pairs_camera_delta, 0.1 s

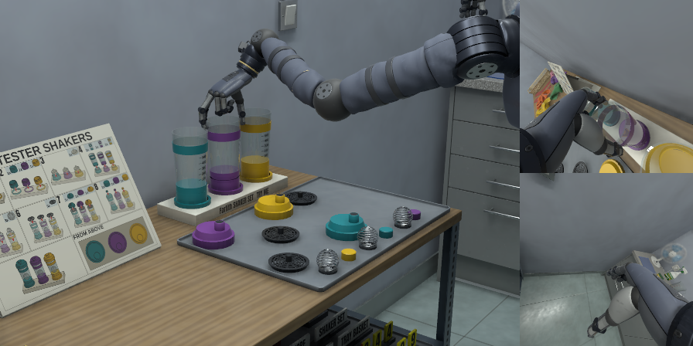R 569 -417 2187, 0 95 31, -22 -30 93, 96, tips 15 -12 123, 21 106 124, 4 106 125, -13 107 122, -28 104 102. L -91 -130 2077, -1 95 32, 92 -11 36, 84, tips 15 2 125, 24 -97 126, 6 -99 125, -9 -40 66, -21 -39 60. Base. Camera 738, 0 -95 -31

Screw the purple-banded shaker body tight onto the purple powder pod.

R: position x=+0 y=+0 z=-2 | L: position x=+0 y=+1 z=-1 rotation rx=-0.3 ry=+0.1 rz=-0.1 grip=-1 thumb thumb_x=+0 thumb_y=+3 thumb_z=+0 index index_x=+0 index_y=-1 index_z=+0 middle middle_x=+0 middle_y=+6 middle_z=+0 ring ring_x=+0 ring_y=+0 ring_z=-1 little little_x=+0 little_y=+0 little_z=+0 | base forward=+0 left=+0 turn_left=+0.0
